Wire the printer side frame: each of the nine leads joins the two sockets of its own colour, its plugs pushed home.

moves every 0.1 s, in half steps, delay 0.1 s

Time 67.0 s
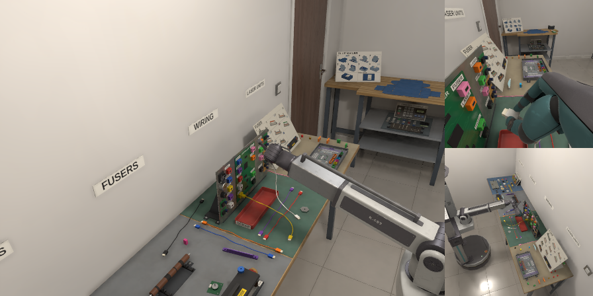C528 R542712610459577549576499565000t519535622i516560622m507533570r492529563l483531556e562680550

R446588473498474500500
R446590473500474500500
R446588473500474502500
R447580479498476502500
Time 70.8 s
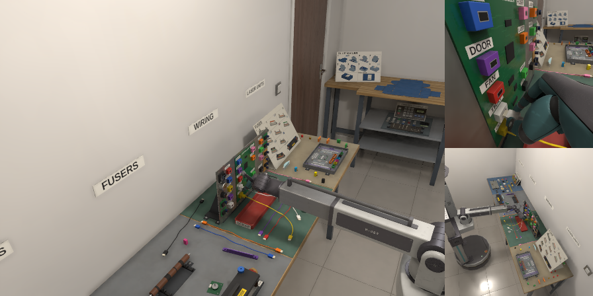C528 R515744606445577534548496588000t518534622i516559622m507532570r492529563l483531556e552710549

Rt503520492
Ri500479492
R496502503t502514495i502486496
Rt503516494i503484495
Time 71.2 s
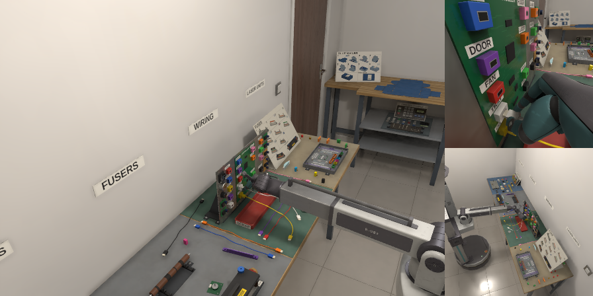C528 R515744606443575534548497588000t518534622i516559622m507532570r492529563l483531556e552710549

Rt503519492i503481493
R498500500498506500500t503520492i503480493
R498498500498510502500
R498500498505512505500
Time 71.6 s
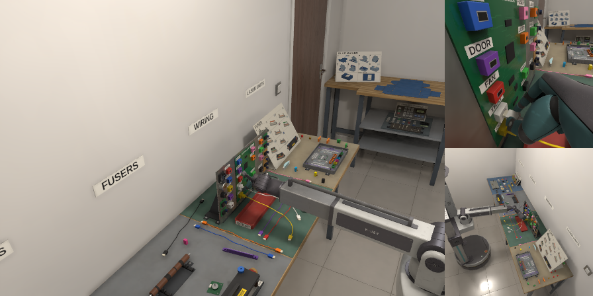C528 R515744606444575534550498586000t519534622i516559622m507532570r492529563l483531556e551710549

R498504498509510506500
R498504502503500506500
R499502508494488503500t502518493i503482494
R499498508487492498500t502520492i503480493
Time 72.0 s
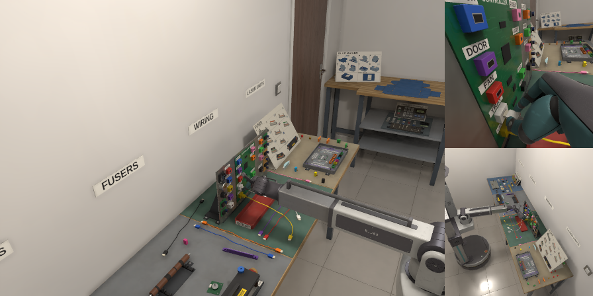C528 R515744606442572538553498585000t519534622i516559622m507532570r492529563l483531556e553711548

R494496503484502493500t503520492
R492498501494508491500
R494502499507508495500
R496504499509502503500
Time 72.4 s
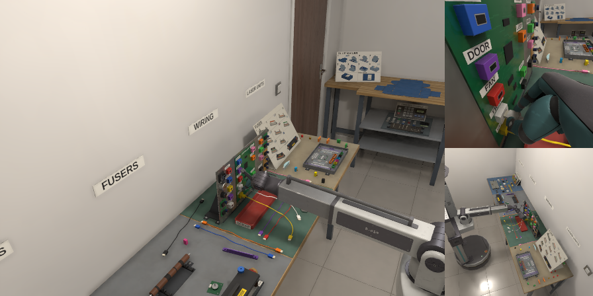C528 R514743606445576534554501584000t518534622i516559622m507532570r492529563l483531556e549709549

R496504503503496506500
R499502504501496504500
hold
R496502503
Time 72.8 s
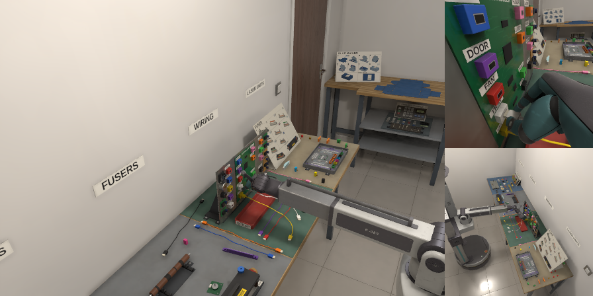C528 R515744606443574536553500585000t518534622i516559622m507532570r492529563l483531556e551710549

hold
R496502503500500502500
R496504503505502505500
R498504500508504509500
R498504500513504514500
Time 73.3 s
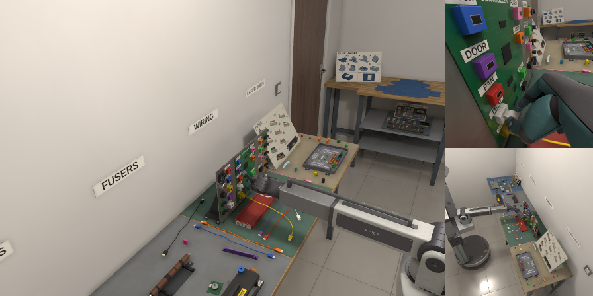C528 R515744606441571538553499585000t518534622i516559622m507532570r492529563l483531556e552711548

R498506500516502521500
R500506500518500523500
R500506502518500523500
R498506500516500523500
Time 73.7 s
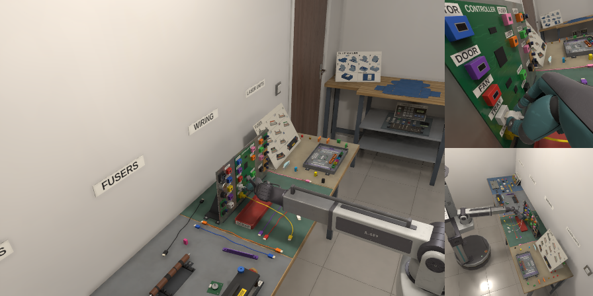C528 R515744606432557546555497584000t518534622i516559622m507532570r492529563l483531556e555717545

R498506500514500522500
R496506499513504516500t499521491
R494506499512506510500
R496504503505498505500
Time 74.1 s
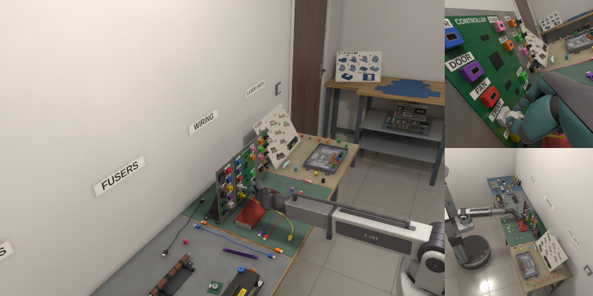C528 R514745606426542553557496582000t518535622i516560622m507532570r492529563l483531556e557725542

R497500507496490501500
R497498505487500498500
R494496501483512497500
R494498501489506496500
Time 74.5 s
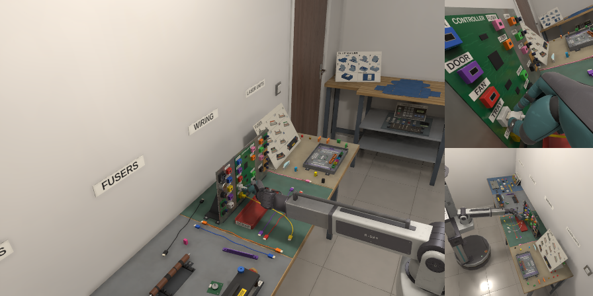C528 R514744606426544551556500583000t515535622i516560622m507532570r492529563l483531556e558725543

R497502505500494498500
R499504506511486502500
R499506504515488505500
R494504501503502506500
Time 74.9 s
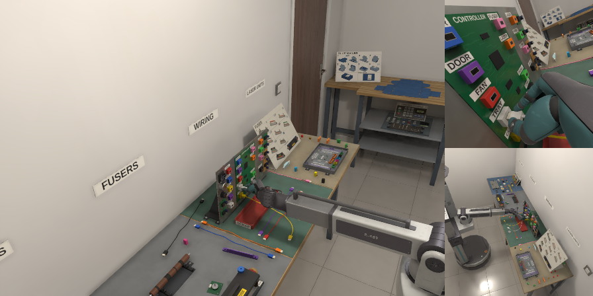C528 R514744607424542548553498585000t515535622i516560622m507532570r492529563l483531556e558724543

R492500499491516504500
R492498499494510499500
R494502503499496494500
R497502505501492496500
